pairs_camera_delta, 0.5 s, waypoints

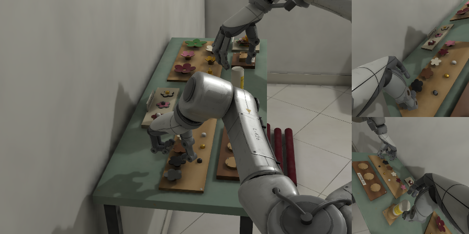R 165 -149 1208, 4 86 51, -96 17 -20, 50, tips 13 18 134, 25 84 136, 6 84 135, -11 85 131. L -3 88 1040, 11 81 58, 84 24 -49, 24, tips 15 -23 122, 17 -79 124, 7 -47 80, -11 -43 71. Camera 645, -5 -86 -51

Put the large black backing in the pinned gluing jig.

R: position x=-1 y=+1 z=+1 grip=-1 thumb thumb_x=+0 thumb_y=+0 thumb_z=+0 index index_x=+0 index_y=+1 index_z=-1 middle middle_x=+0 middle_y=-1 middle_z=+0 ring ring_x=+0 ring_y=+0 ring_z=+0 | L: position x=+1 y=+18 z=+14 grip=+1 thumb thumb_x=+0 thumb_y=+0 thumb_z=+0 index index_x=+0 index_y=+0 index_z=-1 middle middle_x=+0 middle_y=+0 middle_z=+1 ring ring_x=+0 ring_y=+1 ring_z=+1
